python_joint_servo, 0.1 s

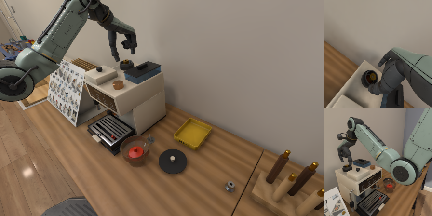R joints 14 16 111 3 -89 -4, 640 -107 1067, 2 0 -100, 99 -15 2, 49, tips 20 9 149, 20 103 150, 8 52 90, -13 49 80. Torso joints 781. Camera 82 -630 1309, 68 42 -60, 49 -87 -6
arm.servo_j([0.245, 0.282, 1.944, 0.060, -1.560, -0.074])
arm.gripper.move(0.049)
arm.move_thumb(0.020, 0.009, 0.149)
arm.move_index(0.020, 0.103, 0.150)
arm.move_middle(0.008, 0.052, 0.090)
arm.move_ring(-0.013, 0.049, 0.080)
torso.move(0.781)

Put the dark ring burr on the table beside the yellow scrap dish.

arm.servo_j([0.245, 0.254, 1.909, 0.061, -1.496, -0.077])
arm.gripper.move(0.041)
arm.move_thumb(0.020, 0.015, 0.149)
arm.move_index(0.020, 0.099, 0.150)
